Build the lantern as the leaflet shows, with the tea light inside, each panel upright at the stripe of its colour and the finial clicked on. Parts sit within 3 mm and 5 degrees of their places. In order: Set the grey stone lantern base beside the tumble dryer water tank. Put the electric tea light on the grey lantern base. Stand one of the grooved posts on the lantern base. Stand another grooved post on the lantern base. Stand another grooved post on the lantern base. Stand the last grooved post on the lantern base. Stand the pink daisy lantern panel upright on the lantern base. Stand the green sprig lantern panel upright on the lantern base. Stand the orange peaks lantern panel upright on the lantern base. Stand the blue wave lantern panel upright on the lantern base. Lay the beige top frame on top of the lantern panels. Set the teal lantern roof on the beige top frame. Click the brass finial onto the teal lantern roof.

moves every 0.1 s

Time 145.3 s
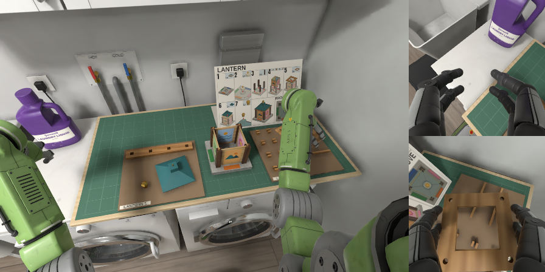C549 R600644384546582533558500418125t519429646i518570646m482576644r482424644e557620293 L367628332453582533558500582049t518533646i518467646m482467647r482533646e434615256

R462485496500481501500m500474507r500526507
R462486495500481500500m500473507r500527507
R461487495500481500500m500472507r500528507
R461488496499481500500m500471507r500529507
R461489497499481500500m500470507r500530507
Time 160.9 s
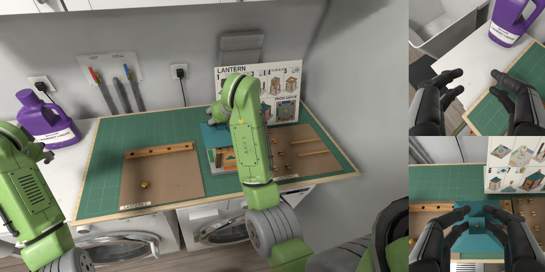C549 R516620374489584554598501518020t519482646i518518647m482522648r482478648e539614281 L367629332454582533558500581049t518533646i518467646m482467647r482533646e434616257

R508510501m500488496r500512496
R503508499m500487496r500513496
R501504499
R500502499m500486495r500514495
Rm500485495r500515495
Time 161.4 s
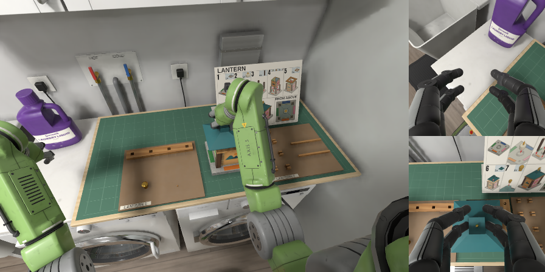C549 R518623375490583554598500518020t519482646i518518647m482522648r482478648e540617281 L367629332454582533558500581049t518533646i518467646m482467647r482533646e434616257

R501500499
Rm500484494r500516494
hold
Rm500483494r500517494
Rr500518494
R504499500m500482493r500518493
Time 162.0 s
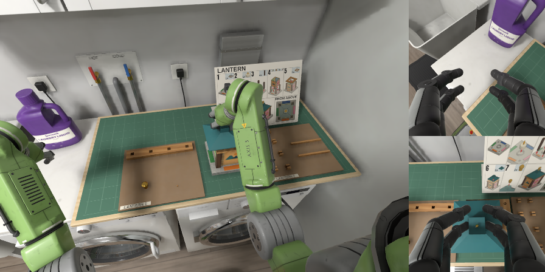C549 R518624375490583554598500518020t519482646i518518647m482521647r482479648e540617280 L367629332454582533558500581049t518533646i518467646m482467647r482533646e434616257

R509500502m500481493r500519493
R515501504
R519503506m500480493r500520492
R517506505500501500500m500480492
R511509502m500479492r500521492
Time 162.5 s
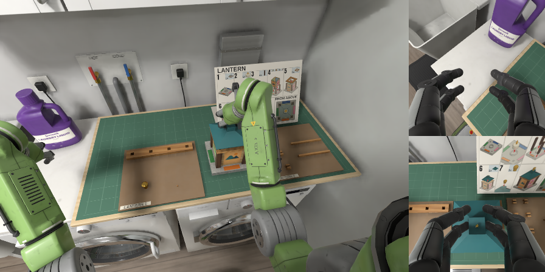C549 R525626378490583554598500518020t519482646i518518647m482521647r482479647e542617281 L367629332454582533558500581049t518533646i518467646m482467647r482533646e434616257

R505508500r500521492
R502505499m500478491r500522491
R501503499
R500502500m500477491
Rm500477490r500523490
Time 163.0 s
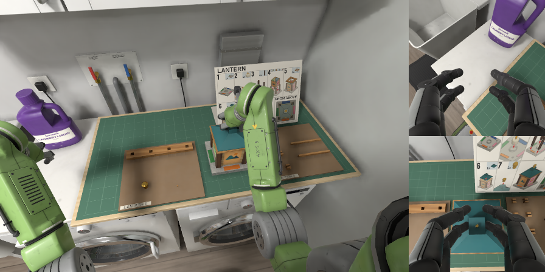C549 R527629378490583554598500517020t519482646i518518647m482521647r482479647e543619281 L367629332454582533558500581049t518533646i518467646m482467647r482533646e434616257

Rm500476490r500524490
hold
Rm500475490r500525490
Rt500497500i500502500m500477490r500523490
Rt500492500i500508500m500483491r500517491
Rt500487501i500513500m500490493r500510493
Rt500487500i500514500m500494494r500506494
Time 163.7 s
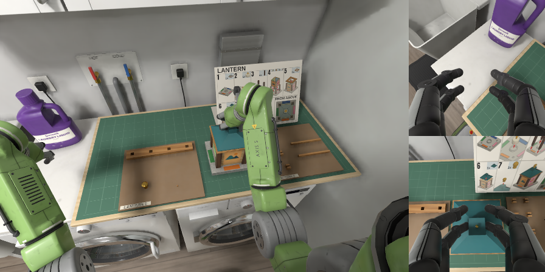C549 R527629379490584554598500517034t519475646i518525647m482521645r482479645e543619281 L367629332454582533558500581049t518533646i518467646m482467647r482533646e434616257

Rm500496496r500504496
Rm500498498r500502498
Rm500500499r500500499
Rm500502500r500498500
Rm500504501r500496501
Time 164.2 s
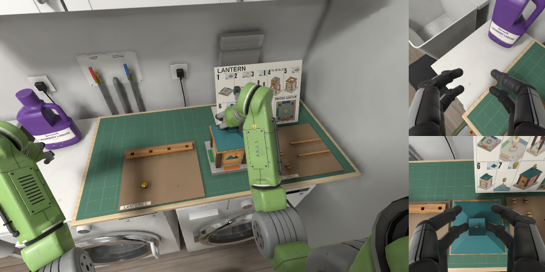C549 R527629379490583554598500517052t519466646i518534647m482523643r482477643e543619281 L367629332454582533558500581049t518533646i518467646m482467647r482533646e434616257

Rm500506502r500494502
Rm500508503r500492503
Rm500507502r500493502
Rm500505502r500495502
Rt500499501i500501500m500504501r500496501
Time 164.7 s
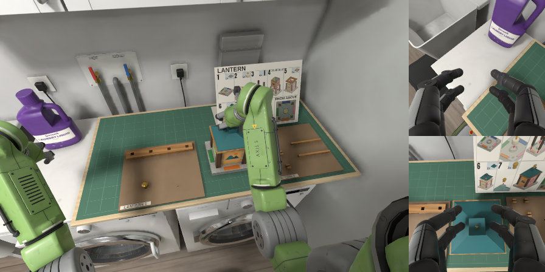C549 R527629379490583554598500517052t519466646i518534647m482532646r482468646e543619281 L367629332454582533558500581049t518533646i518467646m482467647r482533646e434616257

R501495499t500495500i500505499m500507500r500493500
R500488498i500505500
R498480497m500504500r500496500
R495475496500499500500
R487477492500498500500
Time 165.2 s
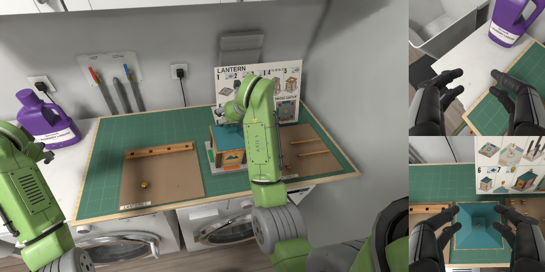C549 R525622378490583554598500518062t519461646i518539647m482539647r482461647e542615283 L367629332454582533558500581049t518533646i518467646m482467647r482533646e434616257

R477483488500496500500
R468494483500495500500
R459503478500493500500
R455510475500492500500
R455514475500491501500
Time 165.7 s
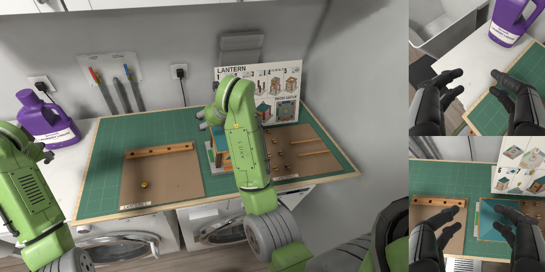C549 R507620369485583553596499528062t519461646i518539647m482539647r482461647e537615278 L367629332454582533558500582049t518533646i518467646m482467647r482533646e434616257

R455518476500491501500
R456520477500491500500
R457521477500491500500
R457522476500491501500
R457523476500491501500
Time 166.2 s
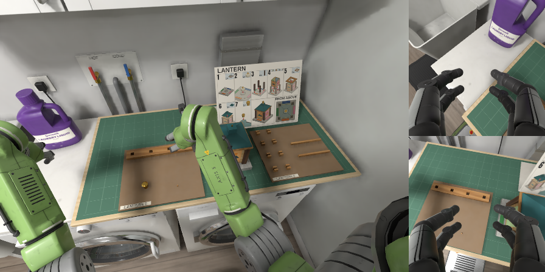C549 R482631356477583550590499543062t519461646i518539647m482539647r482461647e533621272 L367629332454582533558500582049t518533646i518467646m482467647r482533646e434616257

R457523476500491501500
R457522477500491501500
R457522477500491501500
R458523478500492501500
R459524478500492501500
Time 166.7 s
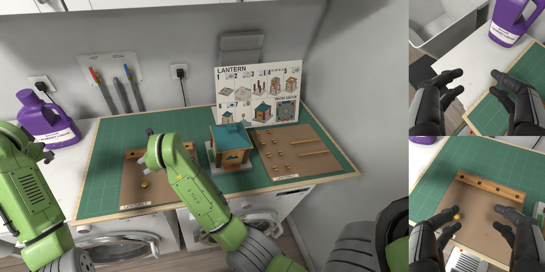C549 R459643344469583546583499556062t519461646i518539647m482539647r482461647e528626268 L367629332454582533558500582049t518533646i518467646m482467647r482533646e434616257

R464523481500493501500
R471521486500495501500
R481518492500497501500
R490514497
R497510499
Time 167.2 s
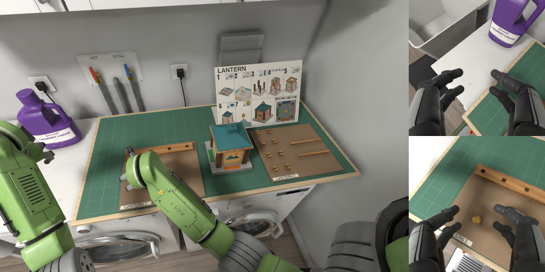C549 R445654338466583543578500563062t519461646i518539647m482539647r482461647e524628267 L367629332454582533558500582049t518533646i518467646m482467647r482533646e434616257

R500505500
R501502500
hold
hold
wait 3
R502499500
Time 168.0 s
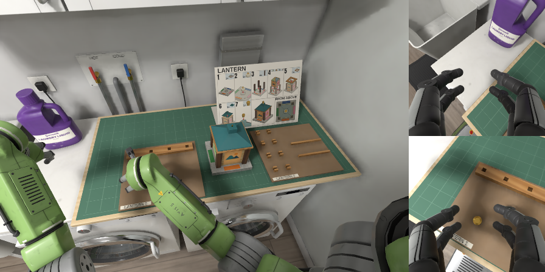C549 R444656338465583543578500563062t519461646i518539647m482539647r482461647e524629267 L367629332454582533558500581049t518533646i518467646m482467647r482533646e434616257

hold
hold
R501505500t500502500i500498500m500498500r500502500
R501512501t500507500i500493500m500493500r500507500
R500519502t500512500i500488500m500488500r500512500
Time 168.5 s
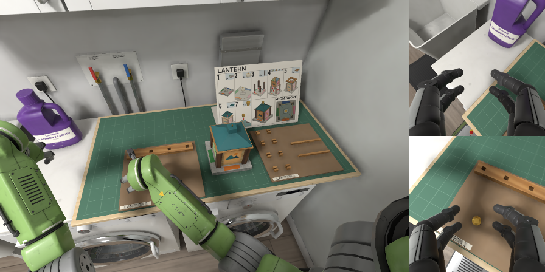C549 R444659339465583543578500563058t519463646i518537647m482537647r482463647e525630267 L367629332454582533558500581049t518533646i518467646m482467647r482533646e434616257

R498523503500500500500t500503500i500495499m500495499r500505499
R498521503t500512497i500481495m500481495r500519495
R499515502t500503500i500496500m500497500r500503500
R500508500t500508498i500490498m500490498r500510498
R501504500t500515496i500480494m500481494r500520494
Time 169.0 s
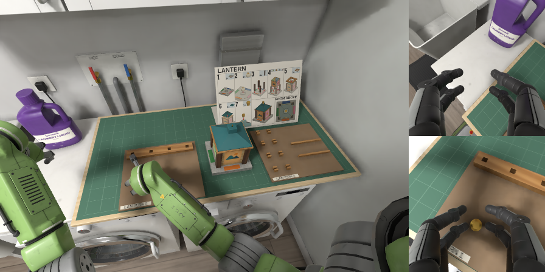C549 R443668340466583543578500563032t519475645i518523645m482523645r482477645e525632267 L367629332454582533558500581049t518533646i518467646m482467647r482533646e434616257

Rt500498501i500504501m500503501r500497501
Rm500509503r500491503
Rt500490503m500511503r500489503
Rm500505501r500494501
Rt500502500i500498500m500498500r500503500
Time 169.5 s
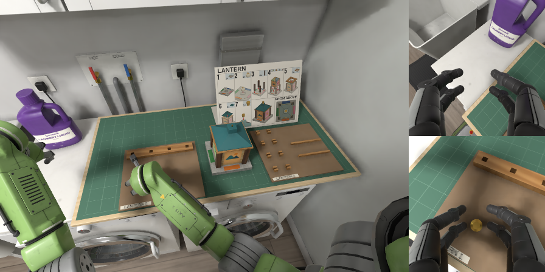C549 R443668341465583543578500563036t519474646i518526646m482527647r482472647e525632267 L367629332454582533558500581049t518533646i518467646m482467647r482533646e434616257

Rt500508500i500491500m500490500r500510500
Rt500511500i500489500m500488500r500512500
Rt500503499i500495499m500495498r500505498
Rt500511496i500484494m500483493r500517493
Rt500518491i500474486m500472486r500528485
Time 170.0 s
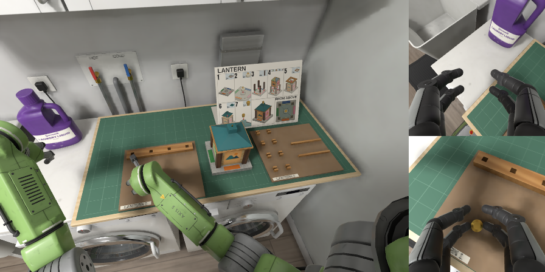C549 R443668341465583543578500563015t519483645i518514645m482518645r482482646e525632268 L367629332454582533558500581049t518533646i518467646m482467647r482533646e434616257

R501499499t500522489i500470483m500466482r500534482
Rt500514493i500480489r500534482
Rt500507497i500490496m500475488r500526488
Rt499500500i500500501m500484494r500517494
Rt500493502i500509504m500494498r500507498
Rt500490503i500514505m500499500r500502500
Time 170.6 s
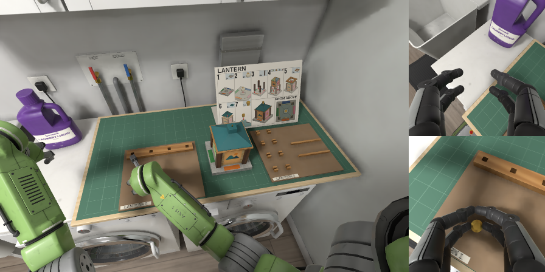C549 R443668340465583543578500563000t518490643i518505641m482517645r482482646e525632267 L367629332454582533558500581049t518533646i518467646m482467647r482533646e434616257

hold
Rt500503499i500497498m500487495r500513495
Rt500516494i500479490m500474488r500527488
Rt500523489i500469482m500464480r500536480
Rt500516491i500477486
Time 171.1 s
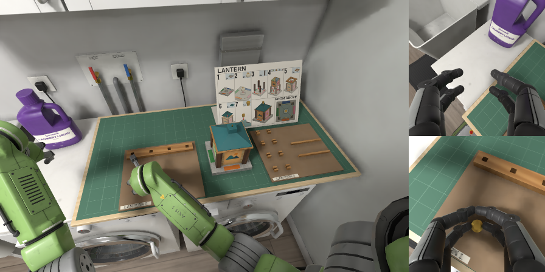C549 R443668340465583543578500563000t519492642i518503640m482517645r482483645e525632267 L367629332454582533558500581049t518533646i518467646m482467647r482533646e434616257

Rt500507496i500490494m500473487r500527486
Rt500500499i500499500m500482493r500518493
Rt500493502i500508503m500492497r500508497
Rt500489504i500515506m500499500r500501500
hold
Rt500503499i500497499m500486495r500514495
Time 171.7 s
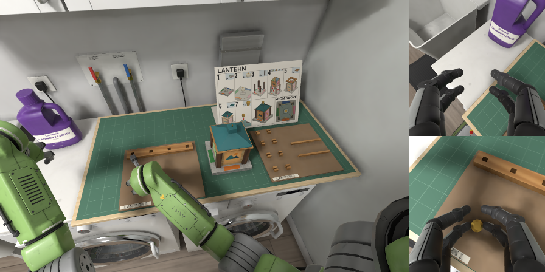C549 R443668340465583543578500563018t519482645i518516645m482518646r482482646e525632267 L367629332454582533558500581049t518533646i518467646m482467647r482533646e434616257

Rt500517492i500477488m500472486r500528486
Rt500523488i500468481m500464479r500536479
Rt500516492i500478487m500466481r500535480
Rt500507497i500491495m500473487r500527487
Rt500500501i500500501m500482493r500518492
Rt500493502i500509504m500492497r500509497
Rt500489504i500515506m500499500r500501500
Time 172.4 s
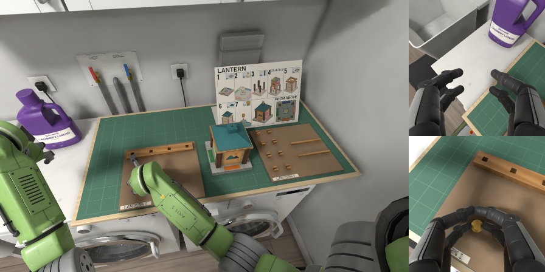C549 R443668340465583543578500563000t519490642i518505641m482517645r482483645e525632267 L367629332454582533558500581049t518533646i518467646m482467647r482533646e434616257

hold
Rt500503499i500496498m500486495r500514495
Rt500517492i500477488m500472487r500528486
Rt500523488i500469481m500464480r500536479
Rt500516492i500478487m500465480r500535480
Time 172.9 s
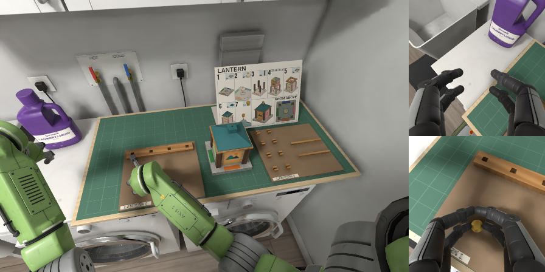C549 R443668340465583543578500563000t518492641i518502639m482517645r482483645e525632267 L367629332454582533558500581049t518533646i518467646m482467647r482533646e434616257

Rt500507497i500491496m500473487r500527487
Rt500500501i500500501m500482493r500518493
Rt500493502i500509504m500492497r500509497
Rt500489504i500515506m500499500r500501500
hold
Rt500503499i500497498m500486495r500514495
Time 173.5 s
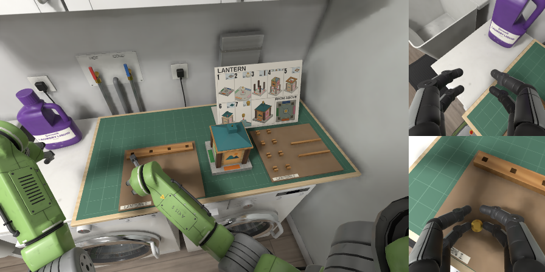C549 R443668340465583543578500563017t519482645i518515645m482518646r482481646e525632267 L367629332454582533558500581049t518533646i518467646m482467647r482533646e434616257

Rt500517493i500477489m500472487r500528487
Rt500523488i500469481m500464479r500536479
Rt500516492i500478487m500465480r500535480
Rt500507496i500490495m500473486r500527486
Rt500499500i500500501m500482493r500518493
Rt500493502i500509504m500492497r500509497
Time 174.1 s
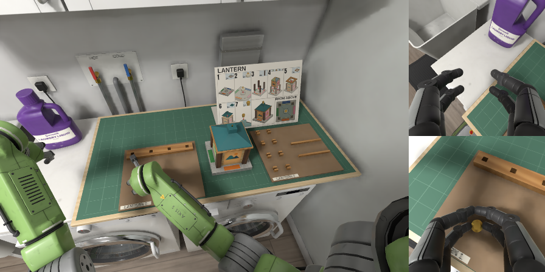C549 R443668340465583543578500563000t518490642i518503640m482517646r482483645e525632267 L367629332454582533558500581049t518533646i518467646m482467647r482533646e434616257

Rt500489504i500515506m500499500r500501500
Rt500494503i500509504m500493498r500507498
Rt500508497i500490495m500480491r500520491
Rt500521490i500473484m500467482r500533482
Rt500520489i500472483m500464479r500535479
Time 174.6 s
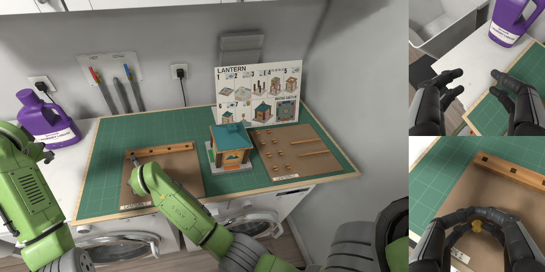C549 R443668340465583543578500563000t518492641i518503639m482517645r482483645e525632267 L367629332454582533558500581049t518533646i518467646m482467647r482533646e434616257

Rt500512493i500484490m500466481r500534481
Rt500505498i500492497m500474488r500526488
Rt500498500i500501501m500483493r500517493
Rt500492503i500510505m500493498r500507498
Rt500488504i500516506m500499500r500501500
R501496499t500494502i500509503m500494498r500506498
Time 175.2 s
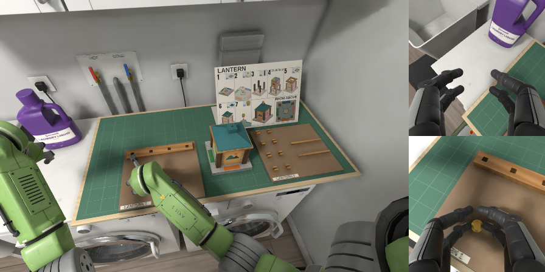C549 R443668340465583543578500563010t519485644i518511643m482518646r482482646e525632267 L367629332454582533558500581049t518533646i518467646m482467647r482533646e434616257

R502491500t500509497i500489495m500479492r500520492
R506484501t500522490i500472484m500466482r500533482
R514478504t500521490i500472484m500464480r500536480
R523474508500502500500t500511494i500485491m500468482r500533482
R533472513500503500500t500504498i500494498m500476489r500524489
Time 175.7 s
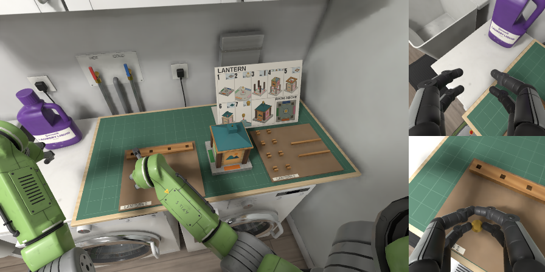C549 R448660342466583544578500562000t518492641i518502639m482516645r482483645e527630268 L367629332454582533558500581049t518533646i518467646m482467647r482533646e434616257

R540471516500504500500t500497501i500504502m500486494r500515494
R543472517500504500500t500490503i500513505m500495498r500505498
R545472518500504499500t500489504i500515506m500499500r500501500
R545472518500505499500t500495502i500508503m500494498r500506498
R545471518500505499500t500510496i500488494m500480491r500520491
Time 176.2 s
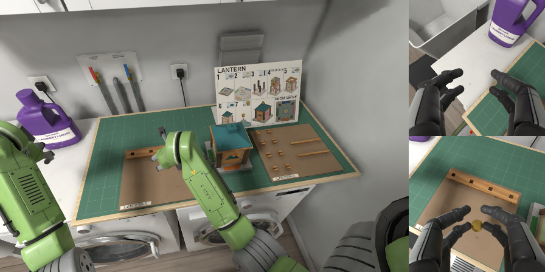C549 R470645352468583546583500556018t519482645i518515645m482518646r482482646e533627269 L367629332454582533558500581049t518533646i518467646m482467647r482533646e434616257

R546472517500505499500t500521490i500471484m500467482r500533483
R546472517500505500500t500521489i500472483m500464480r500535480
R545472518500505500500t500511495i500485492m500467483r500532483
R545472518500505499500t500504498i500494498m500476489r500524489
R545472518500505499500t500497501i500503502m500485495r500515495
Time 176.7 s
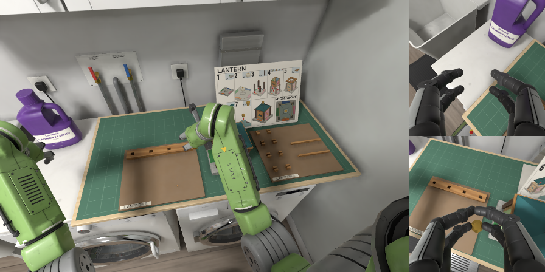C549 R494630361473583549587500549000t518492641i518503639m482517645r482483645e537622273 L367629332454582533558500581049t518533646i518467646m482467647r482533646e434616257

R545472518500504499500t500490503i500512505m500495499r500505499
R546471518500504499500t500489504i500515506m500499500r500501500
R545473517500505500500t500495502i500508503m500494498r500506498
R542475515500505500500t500510496i500488494m500479491r500521491
R537480513t500522490i500471484m500466482r500534482
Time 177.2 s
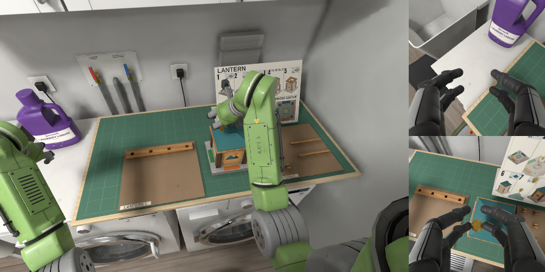C549 R518616371476583550591500542011t519485644i518512643m482517646r482483646e542614281 L367629332454582533558500581049t518533646i518467646m482467647r482533646e434616257

R530488511500502499500t500521490i500472484m500464480r500536480
R521496508t500511495i500485491m500467482r500533482
R512503504t500504498i500494497m500476488r500524489
R505507500t500497501i500503502m500485494r500515494
R501506499t500490503i500513505m500495498r500505498
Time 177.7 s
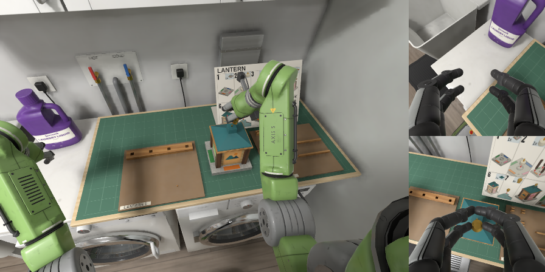C549 R527615375478583551591500541000t518491642i518504640m482517646r482483645e545612284 L367629332454582533558500581049t518533646i518467646m482467647r482533646e434616257

R501504499t500488504i500515506m500498500r500501500
R501503499t500494502i500508503m500494498r500506498
R501502499t500510497i500488495m500480492r500520492
R500501499t500522490i500471484m500467482r500533482
Rt500521489i500471483m500464479r500535480
